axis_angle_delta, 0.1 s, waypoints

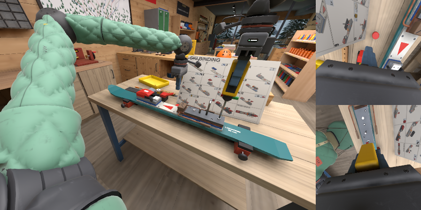R 538 20 1108, 0 0 -100, 100 0 0, 42. L 666 255 976, 0 0 -100, -100 0 0, 0. Base. Camera 134 50 1223, 70 45 -55, 54 -84 0

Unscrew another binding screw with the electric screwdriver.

right position: 0.0 0.0 -0.6; rotation: -0.18 -0.95 0.27 0.3; gripper: 3.2
left position: 0.0 0.0 0.0; rotation: -0.89 -0.41 0.22 0.2
base: 0.0 0.0 0.0
